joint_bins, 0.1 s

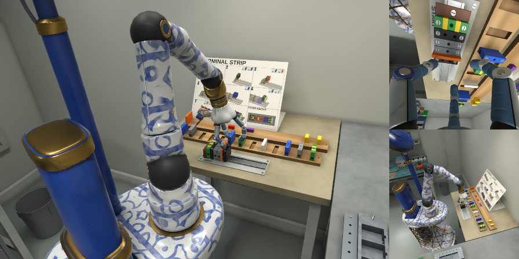R joints -62 17 -42 124 -3 41 22, 418 99 84, 13 -20 -97, 99 4 12, 69, tips 0 -44 146, 37 22 146, -35 20 146. Torso joints 480. Base. Camera -259 -495 675, 56 65 -51, 72 -68 -9

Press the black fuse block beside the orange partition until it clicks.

146 128 138 125 145 129 99 124 128 128 128 128 128 128 128 128 128 128 128 128 128
